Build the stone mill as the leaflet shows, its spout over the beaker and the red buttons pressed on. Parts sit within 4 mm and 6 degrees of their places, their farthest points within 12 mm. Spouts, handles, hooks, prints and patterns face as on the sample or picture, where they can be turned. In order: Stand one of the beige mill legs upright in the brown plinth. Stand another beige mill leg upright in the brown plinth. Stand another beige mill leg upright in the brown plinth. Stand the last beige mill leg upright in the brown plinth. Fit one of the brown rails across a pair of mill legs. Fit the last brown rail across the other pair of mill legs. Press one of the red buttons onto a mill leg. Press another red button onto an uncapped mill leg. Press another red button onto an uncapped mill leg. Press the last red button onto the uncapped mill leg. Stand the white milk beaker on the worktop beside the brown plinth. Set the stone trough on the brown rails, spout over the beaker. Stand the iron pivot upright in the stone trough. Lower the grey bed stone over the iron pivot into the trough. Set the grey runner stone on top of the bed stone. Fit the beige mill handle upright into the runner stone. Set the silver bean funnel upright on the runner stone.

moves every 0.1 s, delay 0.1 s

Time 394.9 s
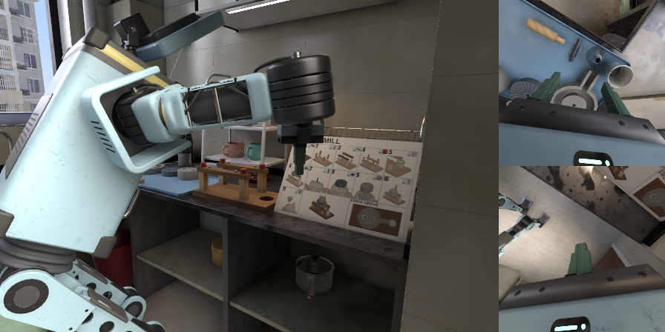C511 R534548441500600500599500513000e521497365 L342564622501600499405501532077e305510555

L455516518500486501500
L463516515500488501500
L472516511500490501500
L483511507500494500500
L493506504501497500500
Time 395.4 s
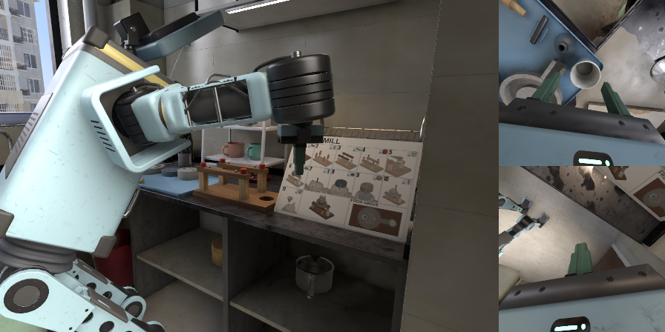C511 R534548441500600500599500513000e521497365 L324572629500600499401501512077e305510556

L498502501
L499500500
L500500500
hold
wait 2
L500504499
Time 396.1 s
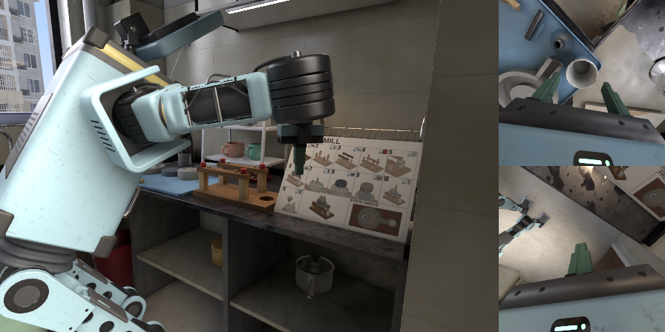C511 R534548441500600500599500513000e521497365 L323573629500600499401500511077e305510556

L500509499
L500514499e499505501
L501518499
L501518499
L500515499
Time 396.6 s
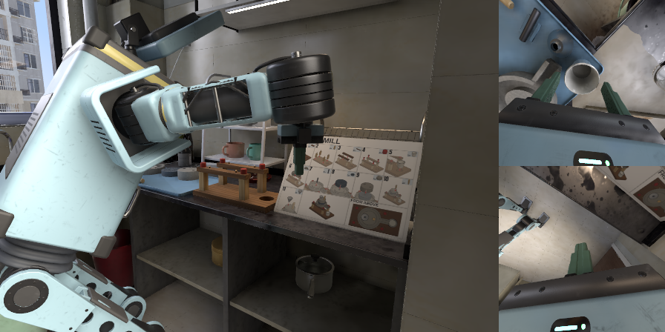C511 R534548441500600500599500513000e521497365 L324580629500600499401500511077e306512556

L500510500
L500506500
hold
hold
L500500500501500500497
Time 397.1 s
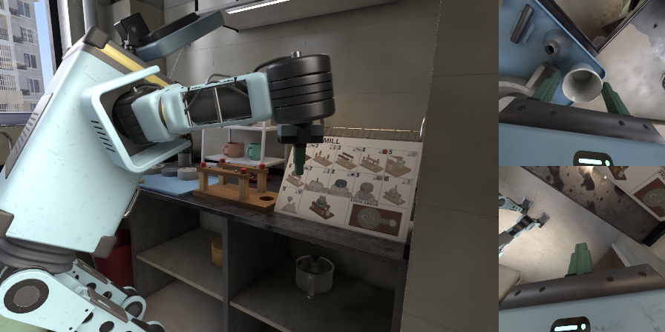C511 R534548441500600500599500513000e521497365 L324584628500600499401500511077e306512556

hold
L500500500500500500497
hold
L500500500500500500497
hold
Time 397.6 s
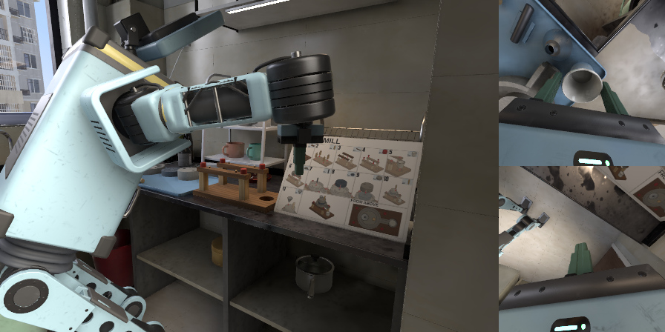C511 R534548441500600500599500513000e521497365 L324584629500600500401500511069e306512556

L500500500500500500497
hold
L500500500500500500497
hold
L500500500500500500497
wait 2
L500495500
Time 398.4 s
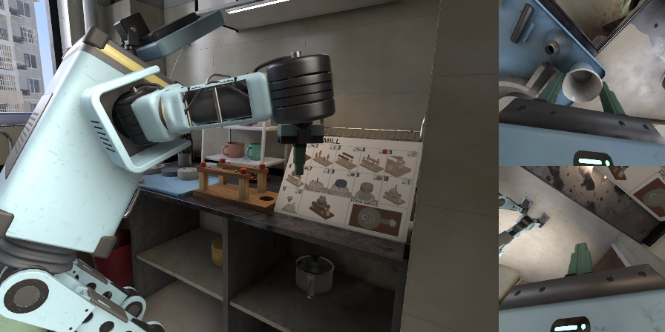C511 R534548441500600500599500513000e521497365 L324584629500600500401500511065e306512556

L500489500
L502479499500501500500
L506470497500502500500
L513465492500505500500
L522463487500509500500e496501496
